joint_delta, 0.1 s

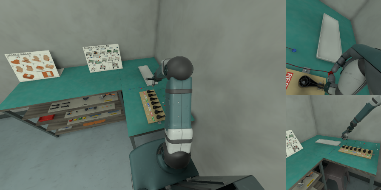R joints 13 34 102 9 12, 656 -110 102, 1 12 -99, 93 -37 -4, 2, tips 18 34 106, 18 58 108, 7 44 64. Torso joints 618. Base. Head -14 49. Camera 15 154 746, 64 -16 -75, -25 -97 0

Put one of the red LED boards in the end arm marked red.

R471522518461523498t500503499i500497498m500500500 B500500500
